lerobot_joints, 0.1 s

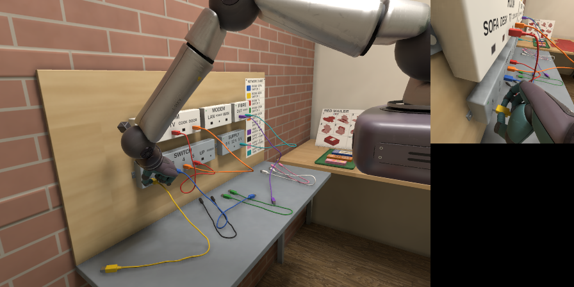R joints -22 73 6 68 110 -57 -2, 681 131 985, 54 -1 -84, -4 -100 -2, 4, tips 18 34 107, 18 59 109, 6 46 62, -10 44 56, -22 42 50. Torso joints 908. Base. Camera 81 568 1278, 61 -76 -24, -79 -62 -4
{"j1.pos": -22.3, "j2.pos": 73.3, "j3.pos": 6.5, "j4.pos": 67.5, "j5.pos": 110.0, "j6.pos": -56.9, "j7.pos": -2.1, "grip.pos": 4, "thumb_x.pos": 17.6, "thumb_y.pos": 33.7, "thumb_z.pos": 106.8, "index_x.pos": 18.2, "index_y.pos": 58.9, "index_z.pos": 109.0, "middle_x.pos": 6.3, "middle_y.pos": 45.7, "middle_z.pos": 62.1, "ring_x.pos": -10.2, "ring_y.pos": 43.6, "ring_z.pos": 55.6, "little_x.pos": -22.2, "little_y.pos": 42.4, "little_z.pos": 50.4, "t1.pos": 907.8, "forward.pos": 0.0, "left.pos": 0.0, "turn_left.pos": 0.0}

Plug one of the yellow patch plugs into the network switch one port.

{"j1.pos": -22.3, "j2.pos": 73.3, "j3.pos": 6.5, "j4.pos": 67.6, "j5.pos": 109.9, "j6.pos": -56.8, "j7.pos": -1.9, "grip.pos": 0, "thumb_x.pos": 17.6, "thumb_y.pos": 32.7, "thumb_z.pos": 106.8, "index_x.pos": 18.1, "index_y.pos": 59.9, "index_z.pos": 109.0, "middle_x.pos": 6.3, "middle_y.pos": 45.7, "middle_z.pos": 62.0, "ring_x.pos": -10.3, "ring_y.pos": 43.8, "ring_z.pos": 55.2, "little_x.pos": -21.8, "little_y.pos": 42.4, "little_z.pos": 50.6, "t1.pos": 907.9, "forward.pos": 0.1, "left.pos": 0.0, "turn_left.pos": 0.0}
